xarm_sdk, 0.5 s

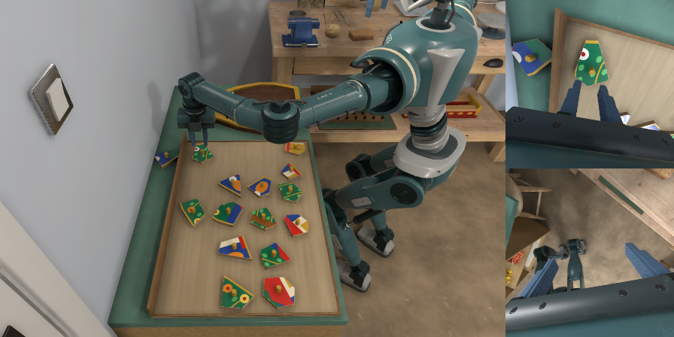R 356 -323 290, 0 0 -100, 0 -100 0, 110. L 444 550 85, 1 0 -100, -71 -70 -1, 28. Base. Camera -256 1040 801, 49 -51 -71, -73 -69 0
right.set_servo_cartesian([355.8, -323.0, 289.8, -180.0, 0.0, -0.1])
right.set_gripper_position(850)
left.set_servo_cartesian([444.2, 550.5, 85.2, -179.6, -0.5, -45.6])
left.set_gripper_position(218)
base.move(0.0, 0.0, 0.0)

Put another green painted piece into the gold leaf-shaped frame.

right.set_servo_cartesian([355.9, -323.0, 289.9, -180.0, 0.0, 0.0])
left.set_servo_cartesian([451.2, 543.1, 64.4, -179.6, -0.4, -45.6])
base.move(-0.1, 0.0, 0.0)
